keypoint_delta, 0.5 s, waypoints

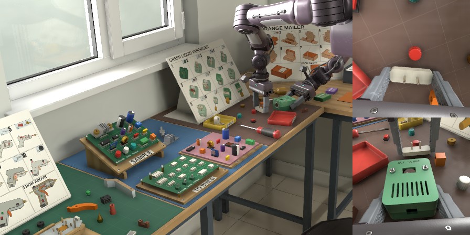R 441 720 1983, -81 45 -38, -42 0 91, 66. L 320 716 1944, 0 100 0, -43 0 90, 63. Base. Camera 1478, -2 36 93, 100 6 0

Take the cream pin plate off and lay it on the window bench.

R500500500496500509504500491 L501504499495499512504500492 B500500500
